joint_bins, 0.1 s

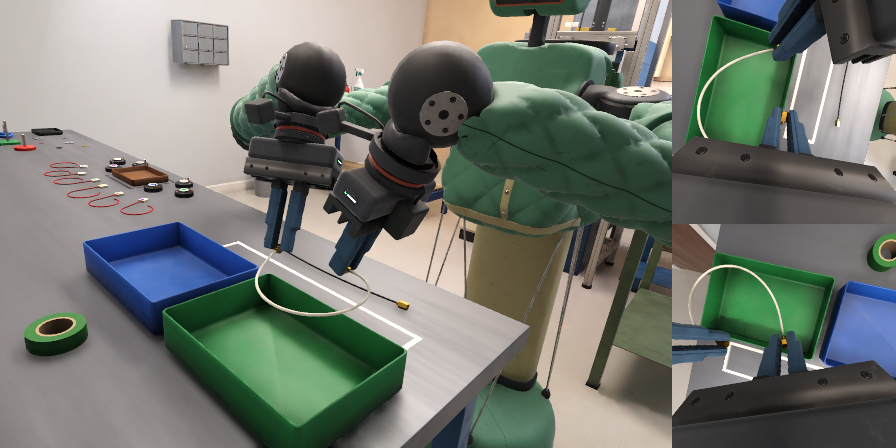R joints 81 21 -70 90 -116 86 38, 905 66 123, 38 20 -90, 45 -89 -1, 10. L joints 76 39 -62 88 -85 89 -41, 881 155 123, 0 -43 -90, -100 -3 1, 10. Torso joints 561. Camera 1227 453 329, -69 -64 -34, -69 72 7

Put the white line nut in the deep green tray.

129 126 128 123 128 126 125 0 129 126 128 122 128 129 123 0 128
